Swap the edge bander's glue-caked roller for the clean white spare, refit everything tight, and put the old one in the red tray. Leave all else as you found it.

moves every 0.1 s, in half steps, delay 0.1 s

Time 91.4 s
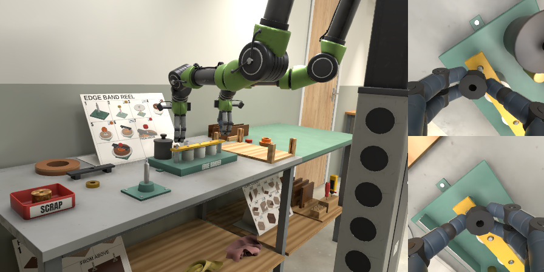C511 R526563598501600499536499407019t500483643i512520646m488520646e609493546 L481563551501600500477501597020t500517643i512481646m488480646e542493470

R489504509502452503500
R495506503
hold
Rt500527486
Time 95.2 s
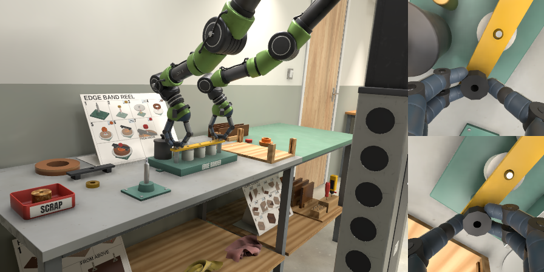C511 R524569600499600501400498510019t500481644i512518645m488517645e576475564 L481569551499600501589501454020t500519644i512483645m488482645e516475498

R500498493497664499500 L500500496497664499500
R498498494497664499500 L500500496497664499500
R498500494497664499500 L498500497497664502500
R500500496496664500500 L498500497497664502500
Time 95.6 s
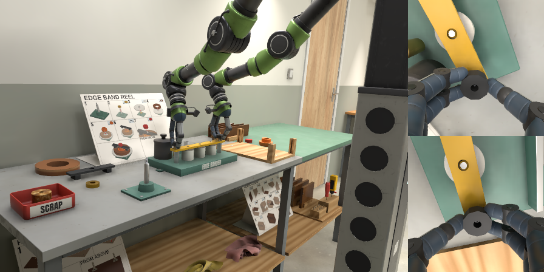C511 R524569600500600502444498583019t500481644i512518645m488517645e577473570 L481569551501600502521501402020t500519644i512482645m488482645e520474504

R498500497497664502500 L499500498498664504500
R498500497497664502500 L499500498498664504500
R498500497498664504500 L499500498499664503500
R499500498498664504500 L499500498499664503500
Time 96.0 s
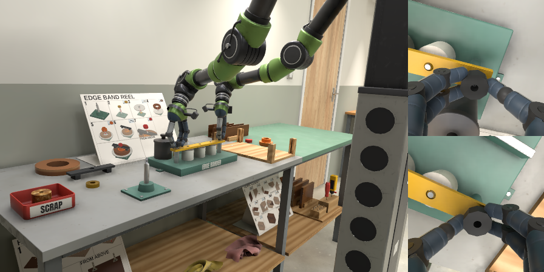C511 R524569600501600501528498596019t500481644i512518645m488517645e590482567 L480569551501600501438502422020t500519644i512482645m488482645e531483496

R499500498499664503500 L501500497499664503500
R499500498499662503500 L501500497500662504500
R501500497500654504500 L501500497500654504500
R502500499500644504500 L501500497500644504500
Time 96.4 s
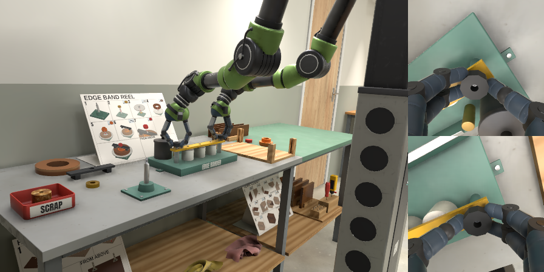C511 R523569600503600500592497539019t500481644i512518645m488517645e603490557 L480569551502600500400502498020t500519644i512482645m488482645e539490482

R501498497502616506500 L501500497503616505500
R501498497502574506500 L501500497503574505500
hold
hold
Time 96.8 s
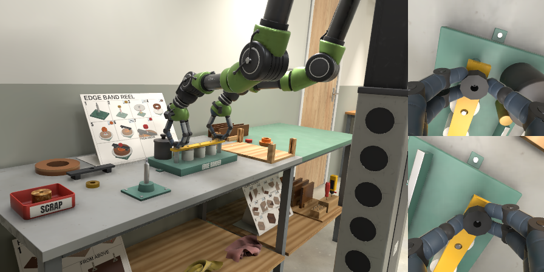C511 R523569600501600500598499482019t500481644i512518645m488517645e610493550 L480569551500600500415500553020t500519644i512482645m488482645e542493473

hold
hold
hold
R502498496500496500500t500516494i500487495m500488495 L501498497500498500500t500484494i500513495m500513495
R503494498500488500500t500499500i500499500m500499500 L502496496500488500500t500501500i500501500m500501500
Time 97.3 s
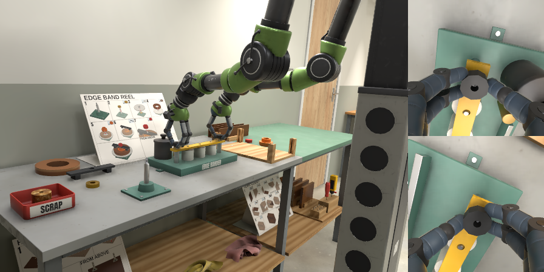C511 R523569600500600500598500479019t500481644i512518645m488517645e611493549 L480569551500600500417500556020t500519644i512482645m488482645e543493472

R503492498500460500500t500499500i500501500m500501500 L502492496500460500500t500501500i500499500m500499500
R503490498500428500500t500498500i500503500m500503500 L502490496500428500500t500502500i500497500m500498500
R501490497500392500500t500498500i500504500m500504500 L502492496500392500500t500502500i500496500m500497500
R501492497500364500500t500496499i500506500m500507500 L501494497500364500500t500504500i500493500m500494500
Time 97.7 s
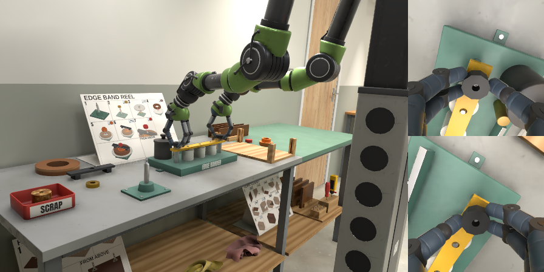C511 R524569600501600500600499495025t500477645i512520646m488519646e610493550 L481569551500600500409500542025t500523645i512481646m488480645e543493473

R499494498498348501500t500495500i500505501m500506501 L500496500499348503500t500505500i500494501m500495501
R497496499498340504500i500504501m500505501 L498496501499340503500t500505500i500495501m500496501
R497496499497338502500t500498501 L498494501499336503500t500502500
R499496498496336500500i500502500 L497496499498336501500m500498500
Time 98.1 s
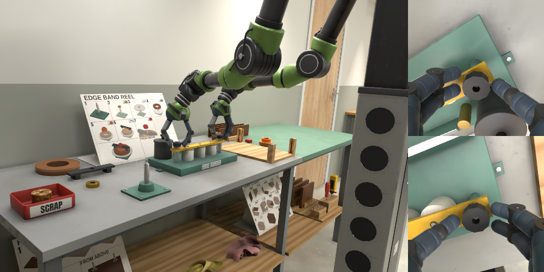C511 R524568600501600501575498566036t500472645i512525646m488526646e602489558 L481569551501600501406501467037t500528645i512474646m488474646e538489484

R501494497497336499500 L499496498497336499500
R502494496497336499500i500501500 L500494496497336499500m500499500
R501494494498336497500 L501494494496336498500
R502494496498336497500 L502494496498338497500
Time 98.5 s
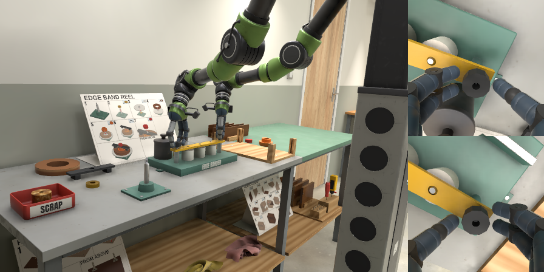C511 R523569600499600501496499600039t500471645i512527646m488527647e588481568 L480569551499600502466501406039t500529645i512473647m488473646e529481498

R504494495500336496500 L502494496498338497500
R504494495501336497500 L502494496500336496500
R505494497501336497500 L504494495501336497500
R505496497501336497500 L505496497501336497500
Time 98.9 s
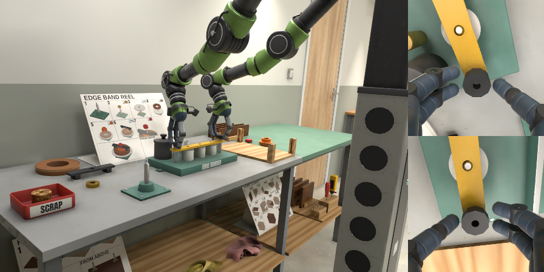C511 R523568600498600500420499561039t500471645i512527646m488527647e576473569 L480568551498600500551501414039t500529645i512473647m488473646e519473504

R503496498503336498500 L505496497502336496500
R504496500503336498500 L504496500502336496500
R504496500504336500500 L504496500503336498500
R504496502504336500500 L504496500503336498500
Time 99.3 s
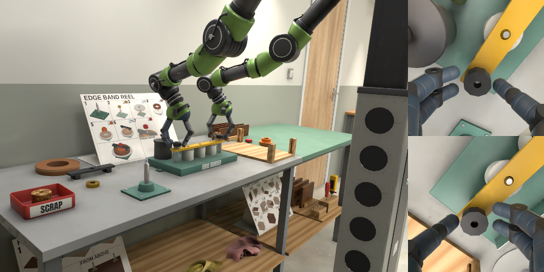C511 R523568599499600498403498477039t500471645i512527646m488527647e579478561 L480568551498600499599502485039t500529645i512473647m488473646e518478495

R504498502504336500500 L506496501504334500500
R504498502506334501500 L504496502506334498500
R504498502506334501500 L504498502506334501500
R504500502505336504500 L502500503506336501500
